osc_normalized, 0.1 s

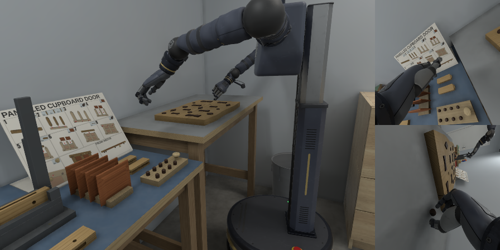R 398 -380 862, 63 -1 -77, 4 100 2, 19, tips 16 23 125, 15 70 126, 7 43 74, -10 40 66, -21 39 59. L 466 385 973, 0 0 -100, -100 0 0, 0, tips 64 -96 80, 23 -81 105, 5 -84 111, -13 -78 106, -32 -69 91. Base. Camera 92 1173 1133, 30 -91 -27, -95 -30 -5

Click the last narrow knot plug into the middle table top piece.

[0.003, 0.001, 0.014, 0.011, 0.144, 0.003, 0.62, 0.000, 0.000, 0.000, 0.000, 0.000, 0.000, 0.000, 0.000, 0.000, 0.000, 0.000, 0.000, 0.000, 0.000, 0.000, 0.000, 0.000, 0.000, 0.000, 0.000, 0.000, 1.00, 0.000, 0.000, 0.000, 0.000, 0.000, 0.000, 0.000, 0.000, 0.000, 0.000, 0.000, 0.000, 0.000, 0.000, 0.000, 0.000, 0.000, 0.000]
